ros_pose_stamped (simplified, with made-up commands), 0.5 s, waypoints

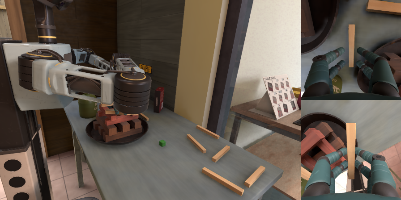R 325 -77 1025, 0 -1 -100, -33 -94 1, 11, tips 19 -13 130, 19 14 131, -19 14 131, -19 -13 131. L 365 283 912, 0 0 -100, 34 -94 0, 27, tips 19 22 131, 19 -22 131, -19 -22 131, -19 22 131. Base. Camera 219 -776 1321, 31 90 -32, 95 -31 5
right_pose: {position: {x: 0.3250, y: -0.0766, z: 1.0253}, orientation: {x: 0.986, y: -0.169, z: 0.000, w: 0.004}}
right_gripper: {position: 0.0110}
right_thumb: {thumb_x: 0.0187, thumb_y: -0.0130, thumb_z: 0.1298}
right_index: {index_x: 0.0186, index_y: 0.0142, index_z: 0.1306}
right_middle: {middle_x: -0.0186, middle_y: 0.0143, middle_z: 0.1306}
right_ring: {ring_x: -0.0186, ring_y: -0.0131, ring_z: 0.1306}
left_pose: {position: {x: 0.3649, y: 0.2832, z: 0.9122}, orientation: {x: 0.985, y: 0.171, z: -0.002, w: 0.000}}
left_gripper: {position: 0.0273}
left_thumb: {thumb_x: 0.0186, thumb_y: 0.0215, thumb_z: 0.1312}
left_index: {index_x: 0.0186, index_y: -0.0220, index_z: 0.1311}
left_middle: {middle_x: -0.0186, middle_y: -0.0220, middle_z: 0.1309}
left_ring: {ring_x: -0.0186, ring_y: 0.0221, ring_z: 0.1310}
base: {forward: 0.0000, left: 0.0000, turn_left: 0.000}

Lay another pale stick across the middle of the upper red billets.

right_pose: {position: {x: 0.3239, y: 0.0369, z: 1.0530}, orientation: {x: 0.997, y: 0.078, z: 0.002, w: 0.003}}
right_gripper: {position: 0.0003}
right_thumb: {thumb_x: 0.0187, thumb_y: 0.0077, thumb_z: 0.1191}
right_index: {index_x: 0.0186, index_y: -0.0189, index_z: 0.1093}
right_middle: {middle_x: -0.0186, middle_y: -0.0200, middle_z: 0.1090}
right_ring: {ring_x: -0.0186, ring_y: 0.0201, ring_z: 0.1091}
left_pose: {position: {x: 0.3650, y: 0.2833, z: 0.9116}, orientation: {x: 0.985, y: 0.171, z: 0.001, w: 0.000}}
left_gripper: {position: 0.0274}
left_index: {index_x: 0.0186, index_y: -0.0218, index_z: 0.1311}
left_middle: {middle_x: -0.0186, middle_y: -0.0218, middle_z: 0.1309}
left_ring: {ring_x: -0.0186, ring_y: 0.0226, ring_z: 0.1309}
base: {forward: 0.0001, left: -0.0001, turn_left: 0.000}
